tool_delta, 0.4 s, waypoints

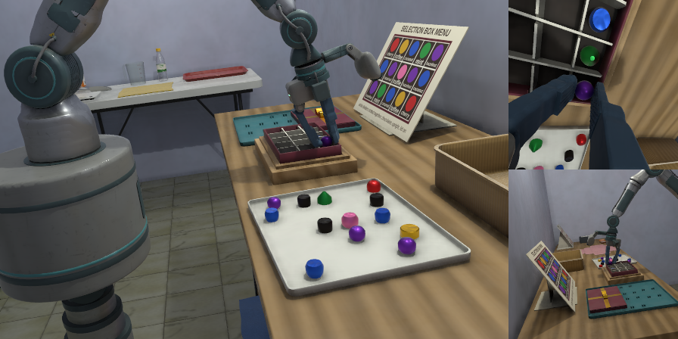R 140 303 1013, 23 97 3, 96 -23 13, 24. Base. Camera 376, -4 33 94, 99 11 0

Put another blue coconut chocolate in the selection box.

R500500499500500500515 B500500500
